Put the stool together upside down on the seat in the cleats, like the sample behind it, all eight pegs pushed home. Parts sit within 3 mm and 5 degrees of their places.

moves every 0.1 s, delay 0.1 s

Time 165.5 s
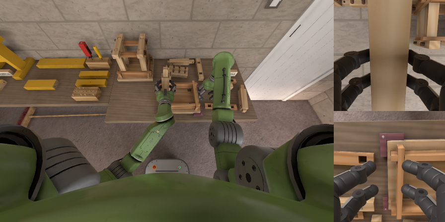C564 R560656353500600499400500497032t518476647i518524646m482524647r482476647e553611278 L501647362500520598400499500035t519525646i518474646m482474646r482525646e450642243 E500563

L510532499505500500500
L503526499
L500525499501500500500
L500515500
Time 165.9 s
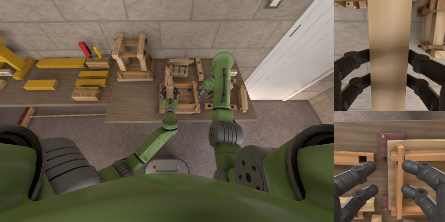C563 R560656353500600499400500497032t518476647i518524646m482524647r482476647e553611278 L505659362500515599400499500035t519525646i518474646m482474646r482525646e452644245 E500563

hold
L499499499
hold
hold
hold
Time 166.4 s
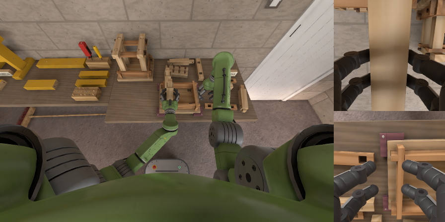C563 R560656353500600499400500497032t518476647i518524646m482524647r482476647e553611278 L505661362500515599400499500035t519525646i518474646m482474646r482525646e452644245 E500563

L499499499
hold
L499499499
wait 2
L499500498
L498502498
L497503497
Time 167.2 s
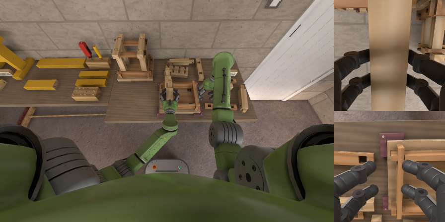C564 R560656353500600499400500497032t518476647i518524646m482524647r482476647e553611278 L504661362500515599400499500035t519525646i518474646m482474646r482525646e451644244 E500563

L496503496
L496503496500499500500
L496503497
L497504497
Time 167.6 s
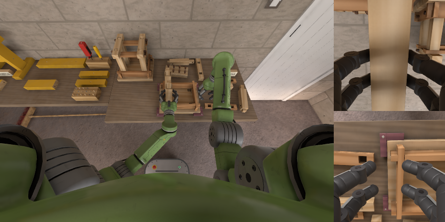C563 R560656353500600499400500497032t518476647i518524646m482524647r482476647e553611278 L503663361499515599400499499035t519525646i518474646m482474646r482525646e451644244 E500563

L497504497t499473489
L498504497
L499504498
L499504498
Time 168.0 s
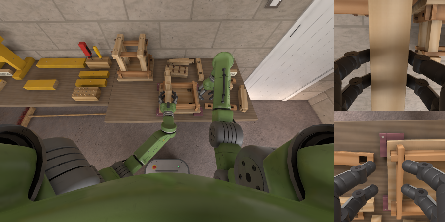C563 R560656353500600499400500497032t518476647i518524646m482524647r482476647e553611278 L502665361499515599400499499035t518525646i518474646m482474646r482525646e450644243 E500563

L499504499
L499505499
L499505499
L499505499
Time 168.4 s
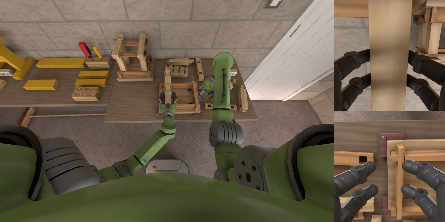C563 R560656353500600499400500497032t518476647i518524646m482524647r482476647e553611278 L502667361499515599400499499035t518525646i518474646m482474646r482525646e450644243 E500563

L499505499
L499505498
L499504498
L500504499
